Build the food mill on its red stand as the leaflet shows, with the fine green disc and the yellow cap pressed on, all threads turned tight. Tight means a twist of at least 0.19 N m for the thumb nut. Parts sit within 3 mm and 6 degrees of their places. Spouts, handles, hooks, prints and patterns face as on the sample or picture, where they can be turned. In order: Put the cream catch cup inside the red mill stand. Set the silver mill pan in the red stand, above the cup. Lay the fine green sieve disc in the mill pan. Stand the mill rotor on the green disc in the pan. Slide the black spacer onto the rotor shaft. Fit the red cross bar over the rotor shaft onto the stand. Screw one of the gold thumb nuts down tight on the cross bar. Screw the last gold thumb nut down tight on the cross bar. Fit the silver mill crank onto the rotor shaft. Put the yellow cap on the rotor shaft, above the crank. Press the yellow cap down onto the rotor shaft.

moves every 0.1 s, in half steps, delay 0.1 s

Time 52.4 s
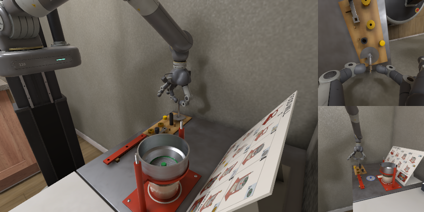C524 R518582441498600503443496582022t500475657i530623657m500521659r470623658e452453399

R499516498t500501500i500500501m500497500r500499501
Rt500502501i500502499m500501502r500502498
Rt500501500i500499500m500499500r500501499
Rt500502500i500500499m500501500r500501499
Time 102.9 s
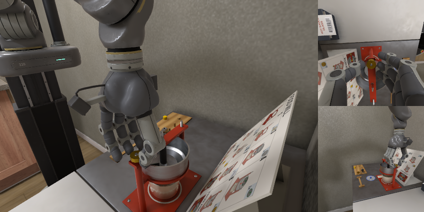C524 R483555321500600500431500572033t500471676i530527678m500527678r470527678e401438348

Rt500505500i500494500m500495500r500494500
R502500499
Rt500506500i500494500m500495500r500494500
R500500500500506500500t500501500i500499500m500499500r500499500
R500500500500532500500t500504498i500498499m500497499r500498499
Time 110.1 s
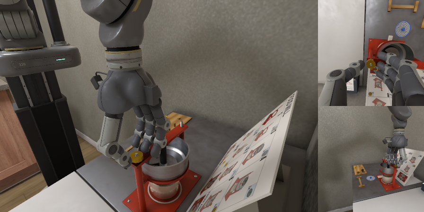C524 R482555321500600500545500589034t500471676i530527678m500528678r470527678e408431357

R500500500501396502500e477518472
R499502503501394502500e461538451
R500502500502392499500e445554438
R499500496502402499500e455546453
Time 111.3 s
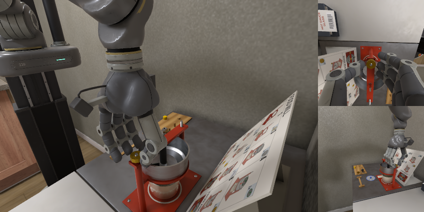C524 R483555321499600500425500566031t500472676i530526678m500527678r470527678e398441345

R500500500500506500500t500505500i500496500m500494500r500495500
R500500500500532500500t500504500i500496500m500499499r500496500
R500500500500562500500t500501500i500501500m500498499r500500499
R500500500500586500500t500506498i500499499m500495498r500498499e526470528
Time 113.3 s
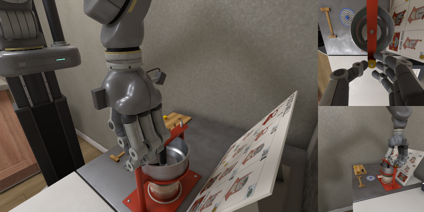C524 R482555322500600500557500418021t500480675i530516676m500524679r470515676e422426372

R502502499498614501500t500504499i500502501
R502502499498614501500t500503499m500491497r500501501
R502502499498614501500i500502500m500492497r500502501
R502502499499614498500t500502499
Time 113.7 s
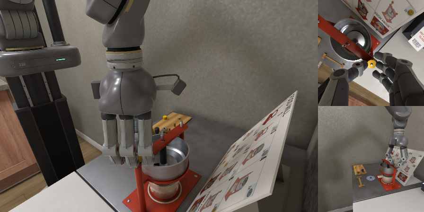C524 R482555322499600500474500404021t500479675i530518677m500524679r470516677e428427379

R502502499499614498500m500491497
R502502499498614501500t500504499
R502502499498614501500t500507498i500498499m500490496r500498499
R501502497498610501500t500509497i500497499m500488496r500497499
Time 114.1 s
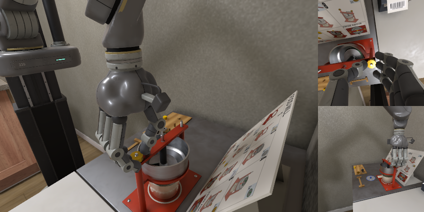C524 R483555321500600500409500459021t500479675i530519677m500523679r470517677e434429386

R499502498500596500500
R499502498500578500500
R499502498500544500500t500507498
hold
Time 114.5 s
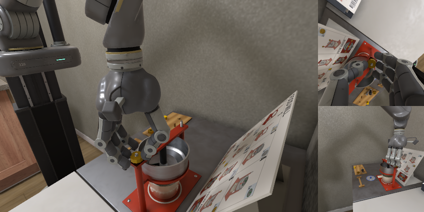C524 R483555321500600500403500524020t500480675i530516676m500524679r470515676e438431391

Rt500506498
R500502500499500503500m500488496r500501500
Ri500501500
R500502500500500500500
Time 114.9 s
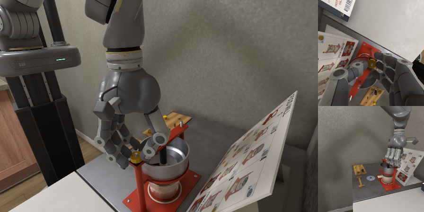C524 R483555321499600500403500526020t500480675i530516676m500524679r470515676e439432391

Rt500505498
Rt500506498
Rt500505499m500491497
Rt500502500m500497499
Rt500499500m500501500r500501500
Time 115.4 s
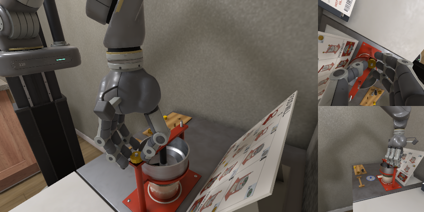C524 R483555321500600500403500525023t500479675i530517676m500525679r470516677e438431391

Rt500498500i500502500m500502500r500502500
Rt500496500i500504500m500503500r500504500
Rt500496500i500505500m500504500r500505500
Rt500493500i500507501m500503499r500508501
Rt500495500i500506501m500501499r500507501
Ri500505501m500499499r500506501
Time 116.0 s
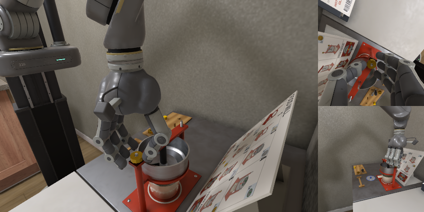C524 R483555321500600500403500526032t500473675i530523677m500529679r470522677e438432391

Ri500503501
R498498501500494500500
R497498499500468500500
R497498499500438500500
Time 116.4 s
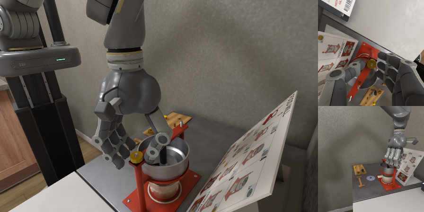C524 R483555321500600500402500521033t500471675i530527678m500528678r470527678e438431390

R497498499500412500500
R498498501500394500500
R499498498500386500500
R499498498501384502500e466490460
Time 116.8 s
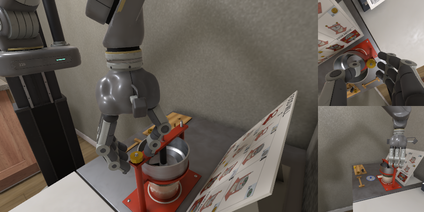C524 R482555321500600499412499452033t500471675i530527678m500528678r470527678e432428384

R500498500503386501500
R500500500502386499500
R500500500500386500500
R500500500500386500500
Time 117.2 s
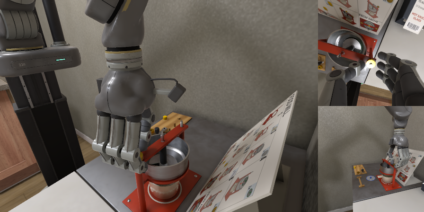C524 R482555321500600500482500402033t500471675i530527678m500528678r470527678e425427376

R500500500502386499500
R497500499503386501500
R500500500501388502500
R501500502500390500500
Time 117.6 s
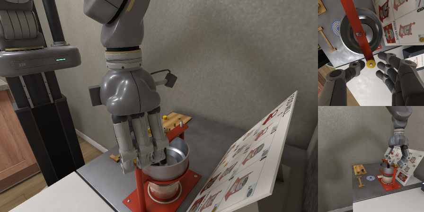C524 R482555321499600500564500423033t500471675i530527678m500528678r470527678e420427370

R500500500500390500500
R499500498500390500500
R500500500502392499500
R500500500503392501500
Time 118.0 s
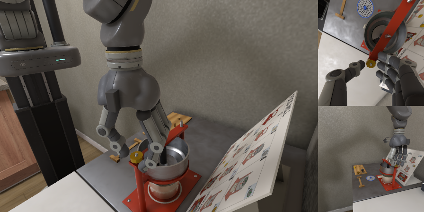C524 R482555321500600499600500496033t500471675i530527678m500528678r470527678e415428364

R498500501501392502500
R500500500500394500500
R500500500500396500500
R500500500500396500500
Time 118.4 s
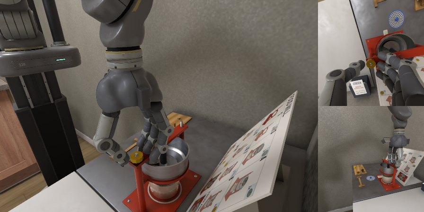C524 R482555321500600500571500571033t500471675i530527678m500528678r470527678e410430359

R500500500500396500500
R500500500500396500500
R500500500502396499500e476518470
R498502501503394501500e458536451
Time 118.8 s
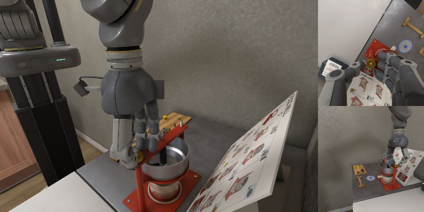C524 R483555321500600500498500600033t500471675i530527678m500528678r470527678e406433354

R497502499500394500500e447556437
R501502497500406500500e456550452
R501500497500424500500
R503500501500456500500
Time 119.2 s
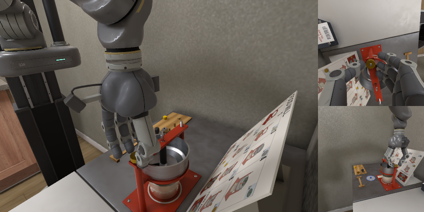C524 R482555321500600500431500572033t500471675i530527678m500528678r470527678e398442344

R501502502
hold
hold
Rt500503500i500496500m500496500r500497500
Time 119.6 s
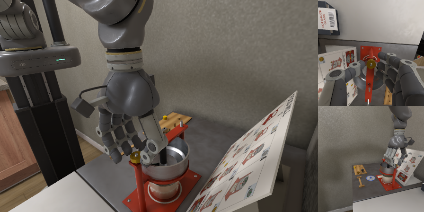C524 R482555321500600500422500563033t500471675i530527678m500528678r470527678e398442344

R502500499t500504500m500495500r500496500
Ri500495500m500495500
R500500500500504500500t500504500i500495500m500495500r500496500
R500498500500532500500t500504500m500500499r500496500
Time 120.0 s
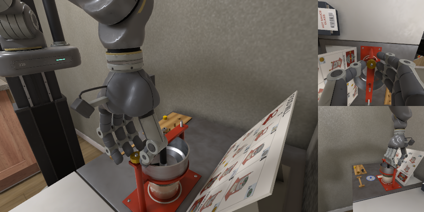C524 R483555321499600500423500564026t500474675i530523678m500524678r470523678e398442344

R500500500500562500500t500499500i500501500m500499499r500501500
R501502502500588500500t500503499i500499500m500497499r500499500e527468530
R498502501500606500500t500509496i500496498m500492498r500497498e552446557
R500496500498610501500t500516494i500492497m500490497r500493497e549452556
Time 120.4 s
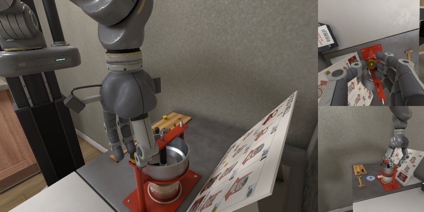C524 R482556321500600501465499594024t500476675i530521678m500524678r470522678e404435351

R500496500498606501500r500494498
R497498499500604500500m500490497r500495499
R496500501500604500500t500512496i500497500m500488497
R498504504500604500500t500506498i500499500r500499500
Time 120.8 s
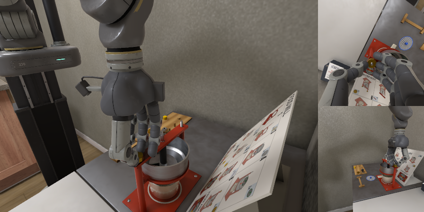C524 R482555320500600500545500589015t500484672i530514675m500523678r470515675e409430358

R499506503500604500500t500502500i500501501m500492498r500501501
R497508502500604500500t500498502m500495500r500502502
R495510503501606502500t500495503i500503502m500498501r500503502
R495510503501610502500r500503501
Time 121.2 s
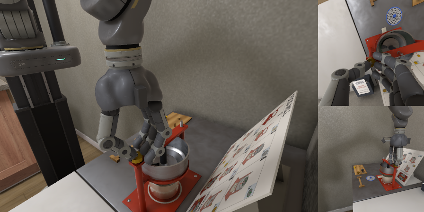C524 R483554321500600499595500530008t500487672i530514676m500519677r470516676e414428363

R497510502501610502500i500502501
R496510505501608502500t500497502i500500501m500497499r500500501
R497510507500608500500r500499500
R498512508500610500500t500496502m500498499
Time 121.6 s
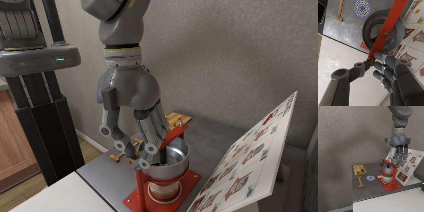C524 R482554320500600499586500450009t500486672i530516678m500518678r470518678e419426369

R500512507500612500500m500499500
R502512506502614499500t500495503i500501500r500501501
R502512506502614499500t500495503
R503512505501614502500
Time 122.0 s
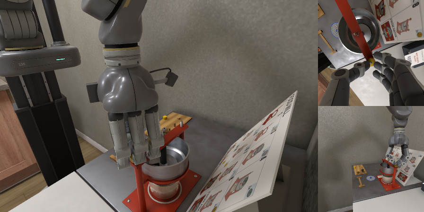C524 R482554321500600499529499404009t500485673i530516678m500518677r470517677e423426373

R503512505501614502500
R505512504500614500500
R502512503498614501500
R502512503498614501500t500495502
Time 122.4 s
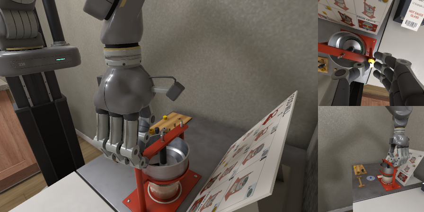C524 R483554321500600500436500423010t500484674i530516678m500518678r470518678e430427382

R501514504500614500500i500502500m500501500r500501500
R499512506503610501500t500498501i500499500m500499501r500500499
R499510506501596502500i500499500
R501510504501574502500i500499500m500497500r500499500
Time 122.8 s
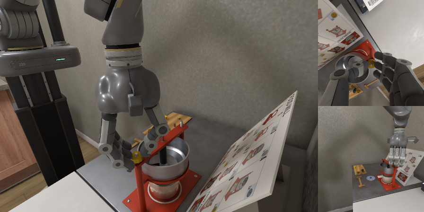C524 R483554320500600500400500496016t500480675i530517678m500520678r470518678e437430389

R500510507501540502500
hold
R502510506502500499500
hold
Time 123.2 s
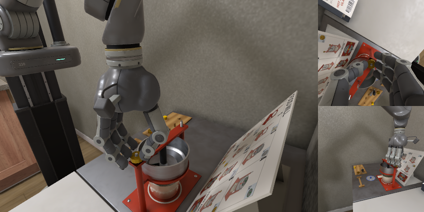C524 R483554320499600499403500523017t500480676i530516678m500520678r470518678e438431390

hold
Rm500498500
Rm500499500
Rt500499500i500501500m500501500r500501500
Rt500497500i500503500m500502500r500503500
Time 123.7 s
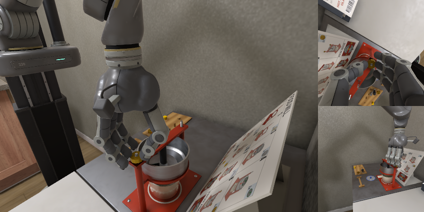C524 R483554320500600499403500523018t500480676i530516678m500522679r470518678e438431390

Rt500496500i500504500m500503500r500504500
Rt500495500i500506500m500503500r500506500
Rt500493500i500509500m500506499r500508500
Rr500506500
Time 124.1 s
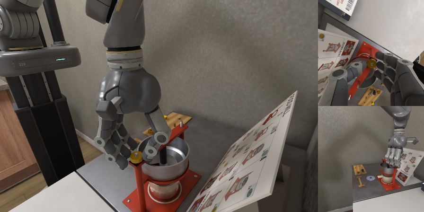C524 R483555321500600500402500522028t500475676i530522678m500526679r470524678e438431390

Rm500503499
Rm500499500
R497500499500494500500
R497500499500468500500
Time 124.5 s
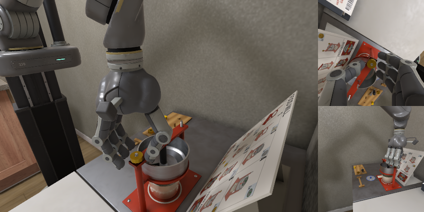C524 R483555321500600500402500520034t500471676i530527678m500528678r470527678e438431390

R497500499500438500500
R498500501500412500500e473486470
R498498501500396500500
R500498500500392500500
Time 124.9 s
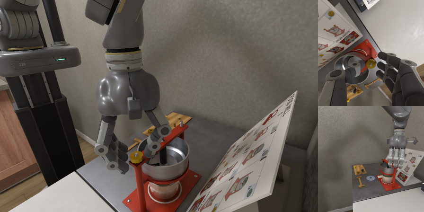C524 R482555321500600500409500459033t500471676i530527678m500528678r470527678e433428384

R500500500501392502500
R500500500501390502500
R500500500502392499500
R500500500502392499500
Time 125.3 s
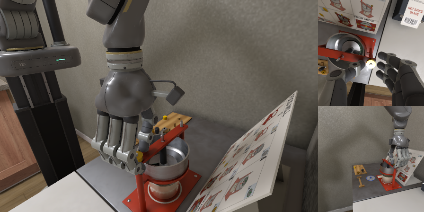C524 R482555321500600500469500405033t500471676i530527678m500528678r470527678e427427378

R500500500500390500500
R500500500500390500500
R498500501500392500500
R497500499501392502500
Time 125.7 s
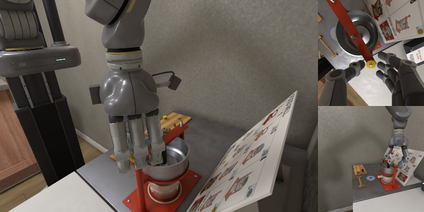C524 R482555321500600499550500413033t500471676i530527678m500528678r470527678e422426372

R499500498503392501500
R500500500502392499500
R500500500500390500500
R500500500500390500500
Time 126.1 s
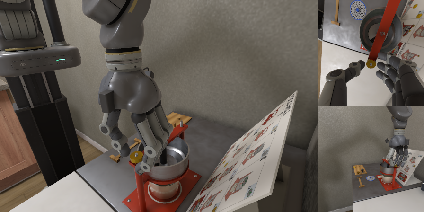C524 R482555321500600500595500469033t500471676i530527678m500528678r470527678e418427367

R500500500500392500500
R500500500501392502500
R500500500502394499500
R499506498507408493500
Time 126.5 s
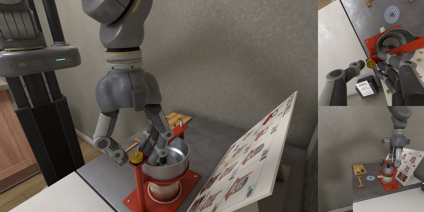C524 R482555321500600500581500558033t500471676i530527678m500528678r470527678e412429360

R496510498511430491500
R498506497507462493500
hold
hold
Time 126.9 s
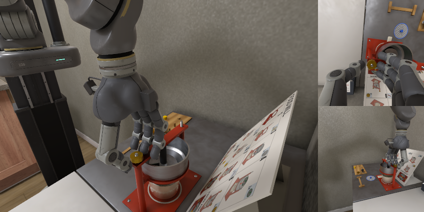C524 R482556321504600506557493582033t500471676i530527678m500528678r470527678e407432355

hold
hold
hold
Rt500501500i500499500r500499500
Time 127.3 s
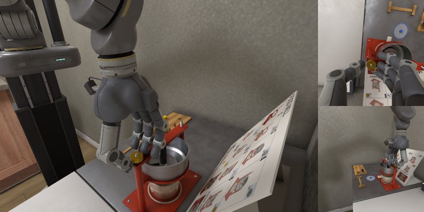C524 R482556321504600506558493581033t500471676i530527678m500528678r470527678e407432355

R499500498t500509500i500491500m500491500r500491500
R498502497t500503500i500499500m500499500r500498500
Rt500512496i500494498m500494498r500494498
R497502499500504500500t500520491i500490496m500489496r500490496
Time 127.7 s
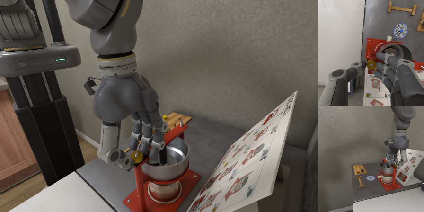C524 R482556321504600506558493581025t500476675i530523678m500525678r470523678e407432355

R497500499500528500500t500527487i500485495m500484495r500486495
R498500501500554500500t500523489i500489496
R501500504498578501500t500522490i500493498m500481494r500493498
R502500506498592501500t500521491m500478494
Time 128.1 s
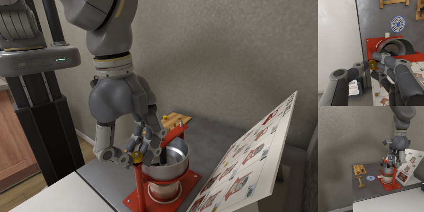C524 R481556321506600504584493554020t500483673i530510673m500527678r470509673e408429358

R505500504498584501500i500498500m500477493r500497500
R507502503500566500500i500498500m500475492e515490519
R507502503500538500500
R507502503500514500500
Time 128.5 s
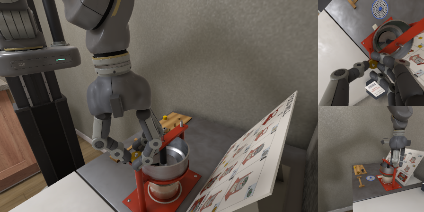C524 R481556321507600501599493509020t500484673i530507673m500528679r470507673e410427362

hold
hold
R507502503498526501500
R508502504498550501500
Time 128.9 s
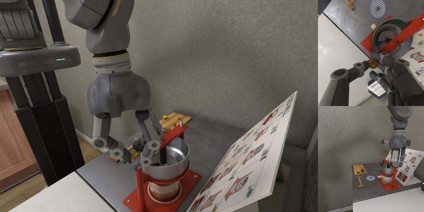C524 R481556320506600500600494501020t500484673i530507673m500527679r470507673e411426363

R507502507499552498500i500499500m500474491r500499500
R508500509499540498500t500519492
R508502509500522500500
hold
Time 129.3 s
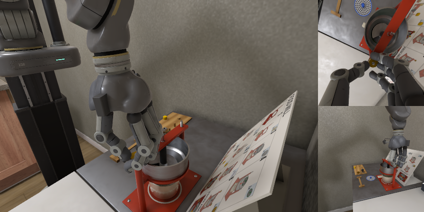C524 R480556320506600497596493472018t500484673i530506673m500526678r470506673e414425366

hold
R511502509502526499500m500474491
R511502509502548499500
R511502509500548500500
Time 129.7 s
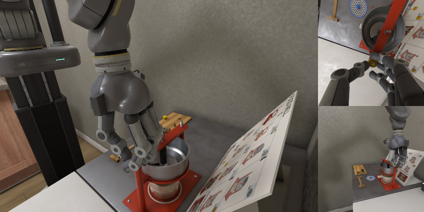C524 R480556320506600497589494455019t500484673i530506673m500526679r470506673e415424368

R513502508500540500500
R514502510499524498500
hold
hold
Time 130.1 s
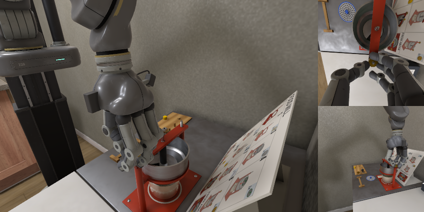C524 R480556321505600495579493439017t500484673i530504672m500525678r470506673e417424370

R514502507500524500500
R515502509500546500500
R517500508499548498500
R516500506499538498500
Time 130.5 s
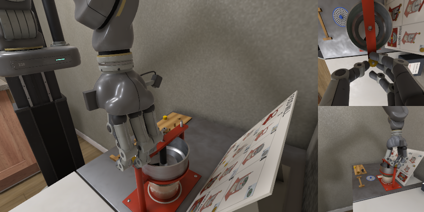C524 R480556321503600494560493420017t500484673i530504672m500525678r470506673e420423373

R515500505502522499500
hold
Rm500474490
R516500502499500498500
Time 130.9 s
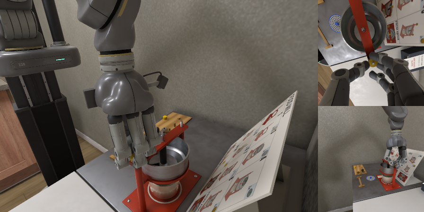C524 R480556321503600495552494415017t500484673i530504672m500525678r470506673e421424374

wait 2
Rt500509497i500501501m500487496
Rt500501500i500501500m500499500
Rt500499500i500502500m500501500r500502500
R514500503t500498499i500503500m500503500r500503500
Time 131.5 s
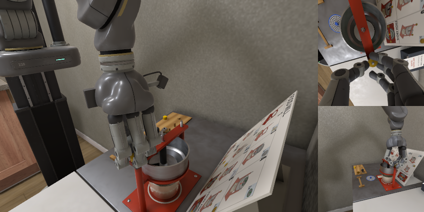C524 R480556321503600494552494415020t500482675i530504672m500525679r470506673e421424374

Rt500498499i500504500m500504500r500505500
Rt500493499i500514502m500508499r500514502
Rt500484501i500523505m500512500r500522504
Rt500482501i500522505m500507500r500521504
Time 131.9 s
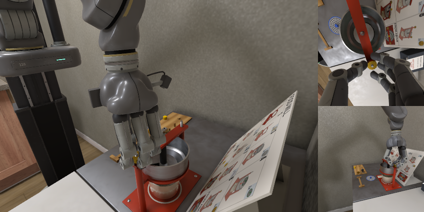C524 R482556322503600494552493415031t500476674i530513673m500531678r470515674e422424375

R499500498t500489501i500516504m500501500r500515503
Ri500509502
R501500502t500500501r500504501
hold
